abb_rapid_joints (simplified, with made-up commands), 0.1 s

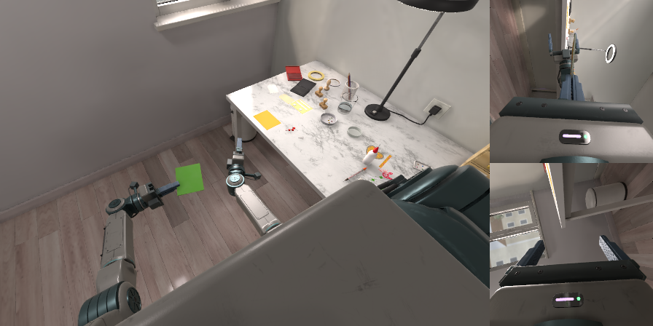R joints 7 -3 71 88 32 11, 660 -320 689, 84 -51 -19, -11 18 -98, 110. L joints 25 -4 45 87 -88 161, 598 -14 734, -1 -100 0, 0 0 100, 2. Torso joints 733. Camera 117 -37 1435, 51 -30 -81, -50 -86 0
T_ROB_R: MoveAbsJ [6.6,-2.8,70.8,88.0,31.8,11.5], v10, fine, tool0;
T_ROB_R: g_MoveTo 109.6;
T_ROB_L: MoveAbsJ [25.5,-3.9,45.3,87.2,-87.7,160.7], v10, fine, tool0;
T_ROB_L: g_MoveTo 1.6;
Set_torso [733.5];

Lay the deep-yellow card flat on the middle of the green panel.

T_ROB_R: MoveAbsJ [13.5,-1.4,65.1,104.2,41.9,0.4], v800, fine, tool0;
T_ROB_L: g_MoveTo 0.0;
